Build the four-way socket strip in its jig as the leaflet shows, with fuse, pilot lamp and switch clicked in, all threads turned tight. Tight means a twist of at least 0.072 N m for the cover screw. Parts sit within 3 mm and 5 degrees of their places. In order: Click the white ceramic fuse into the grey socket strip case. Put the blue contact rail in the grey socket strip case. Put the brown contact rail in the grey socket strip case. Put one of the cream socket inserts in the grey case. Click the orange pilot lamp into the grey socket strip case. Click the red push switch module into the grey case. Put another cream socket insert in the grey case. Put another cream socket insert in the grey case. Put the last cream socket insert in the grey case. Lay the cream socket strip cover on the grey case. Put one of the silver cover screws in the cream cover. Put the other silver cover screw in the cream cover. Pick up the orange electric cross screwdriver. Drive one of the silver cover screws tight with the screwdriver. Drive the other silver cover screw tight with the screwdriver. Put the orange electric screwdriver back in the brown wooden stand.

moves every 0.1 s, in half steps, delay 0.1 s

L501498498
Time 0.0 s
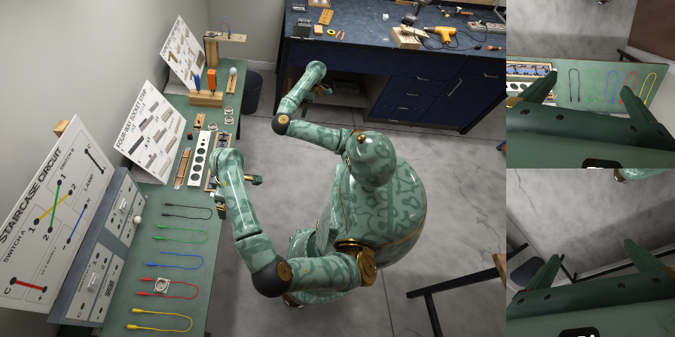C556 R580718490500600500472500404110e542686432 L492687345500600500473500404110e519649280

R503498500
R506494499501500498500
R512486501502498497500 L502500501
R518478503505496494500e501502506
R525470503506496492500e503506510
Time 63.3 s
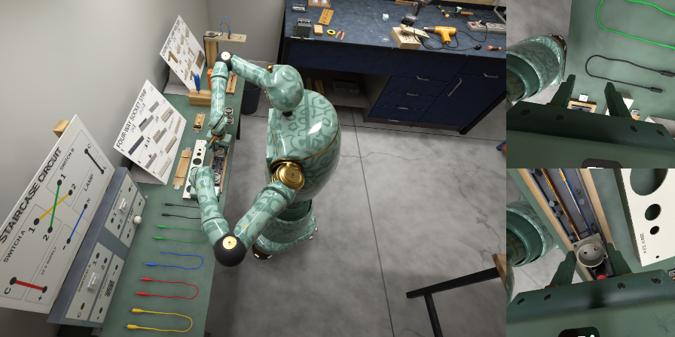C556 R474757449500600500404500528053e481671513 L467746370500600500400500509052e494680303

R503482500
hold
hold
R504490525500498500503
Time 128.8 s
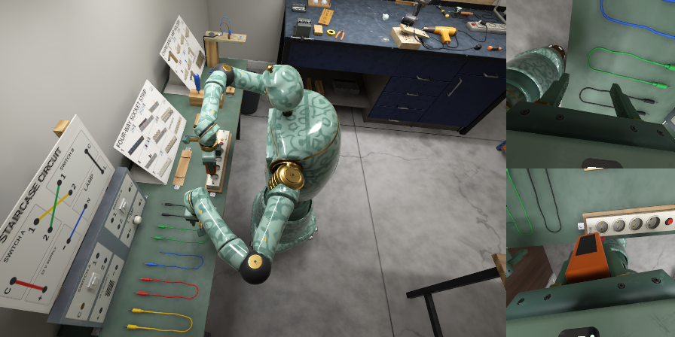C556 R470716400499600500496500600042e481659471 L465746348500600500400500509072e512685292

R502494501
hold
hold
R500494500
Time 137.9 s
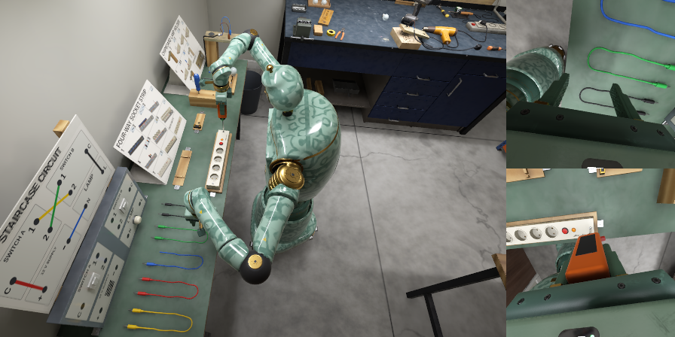C556 R478715480500600499498501600042e509663545 L465746348500600500400500509072e512685292

hold
R501492498
R500486503
R494476525
R487470555500502500500
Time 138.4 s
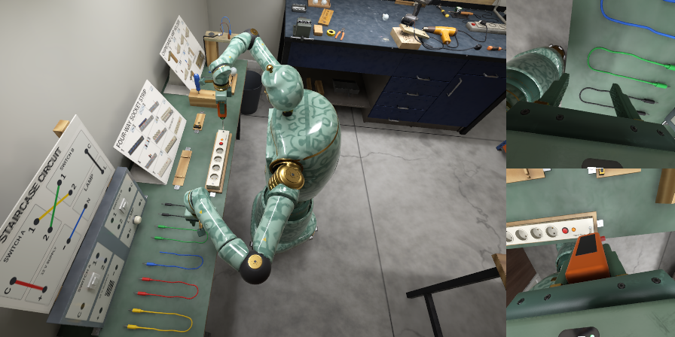C556 R478714481500600499498501600042e509663545 L465746348500600500400500509072e512685292

R478472586502504501500
R472478609503506500500
R467484618503508500500
R466488619502508501500
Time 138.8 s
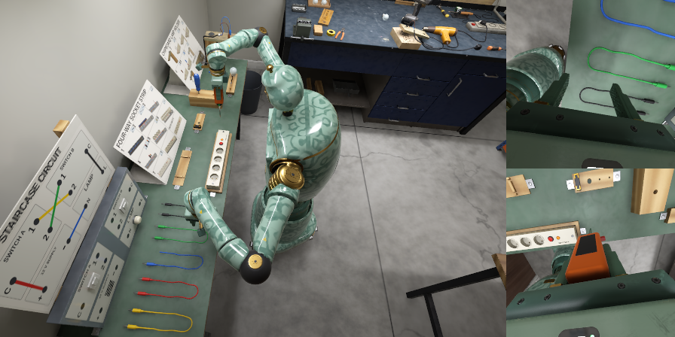C556 R472708501500600499502501600042e519664552 L465746348500600500400500509072e512685292

R469492619502506501500
R469496619503506500500
R469500619503506500500
R470502615502506501500e514502505
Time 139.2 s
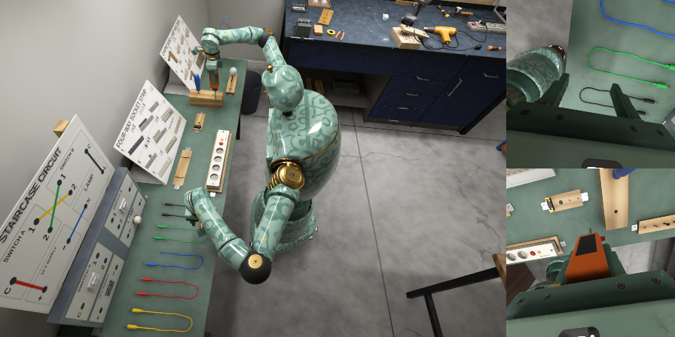C556 R465708528501600499507501600042e528667557 L465746348500600500400500509072e512685292

R476506592502506501500e504496501
R484508565
R491506533
R497500510
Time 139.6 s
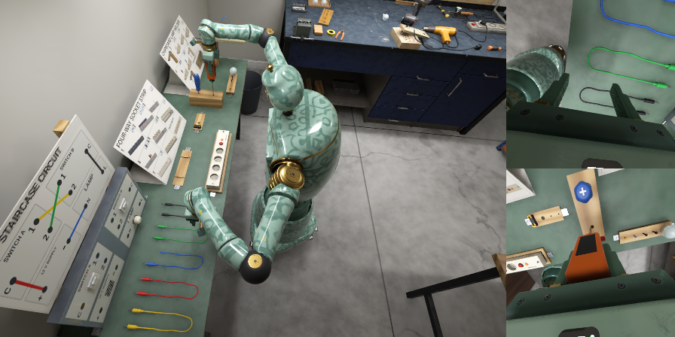C556 R460710545500600499510501600042e530667557 L465746348500600500400500509072e512685292

hold
hold
R502502497
R504510498
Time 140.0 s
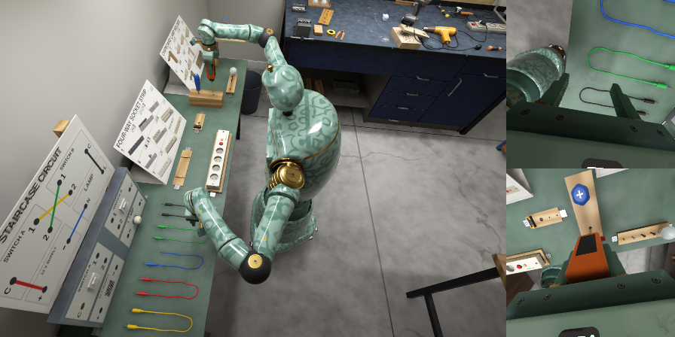C556 R460710546500600500510500600042e530668557 L465746348500600500400500509072e512685292

R503530500
R503550500
R501560498
R501556498
